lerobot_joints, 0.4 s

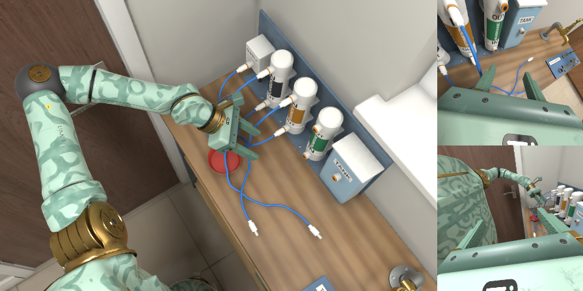R joints 28 44 -15 133 -75 75 -70, 310 -88 366, -21 98 -7, 98 21 3, 110. L joints 27 98 -41 123 -83 27 -19, 444 349 211, 57 -47 -68, -52 -84 14, 58. Torso joints 330. Base. Camera 248 21 1103, 12 37 -92, 90 -43 -6
{"right_j1.pos": 27.6, "right_j2.pos": 44.4, "right_j3.pos": -14.7, "right_j4.pos": 132.6, "right_j5.pos": -75.0, "right_j6.pos": 75.3, "right_j7.pos": -69.8, "right_grip.pos": 100, "left_j1.pos": 27.4, "left_j2.pos": 97.7, "left_j3.pos": -40.9, "left_j4.pos": 122.8, "left_j5.pos": -83.5, "left_j6.pos": 26.6, "left_j7.pos": -19.4, "left_grip.pos": 53, "t1.pos": 329.9, "forward.pos": 0.0, "left.pos": 0.0, "turn_left.pos": 0.0}

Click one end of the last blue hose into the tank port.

{"right_j1.pos": 27.7, "right_j2.pos": 44.4, "right_j3.pos": -14.7, "right_j4.pos": 132.6, "right_j5.pos": -75.0, "right_j6.pos": 75.3, "right_j7.pos": -69.8, "right_grip.pos": 100, "left_j1.pos": 26.2, "left_j2.pos": 92.3, "left_j3.pos": -44.9, "left_j4.pos": 122.6, "left_j5.pos": -75.7, "left_j6.pos": 28.9, "left_j7.pos": -47.9, "left_grip.pos": 53, "t1.pos": 329.9, "forward.pos": 0.2, "left.pos": 0.0, "turn_left.pos": 0.0}
